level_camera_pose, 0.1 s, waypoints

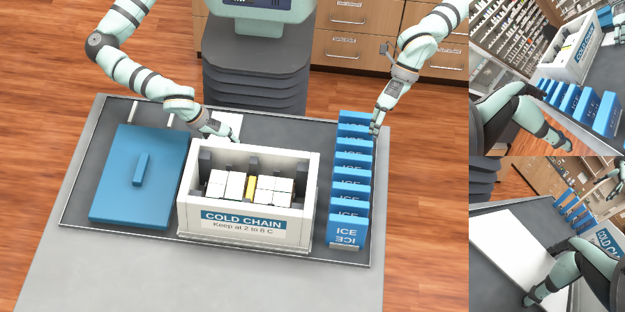R -37 1564 1353, 1 100 -1, 99 -1 -16, 81, tips 13 -10 103, 18 86 105, 4 86 105. L 355 1378 1279, -1 100 0, 55 0 84, 81, tips 13 11 103, 17 -88 105, 3 -89 106. Base. Camera 1579, 0 76 65, 100 0 0
R491891588501600499599499484081t500500500i500500500m500500500 L589845570499600500555500584081t500500500i500500500m500500500 B500500500

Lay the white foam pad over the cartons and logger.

R490887588500600500599500484066t500506502i500497501m500496500 L589844570499600500555500584080t500500501i500499500
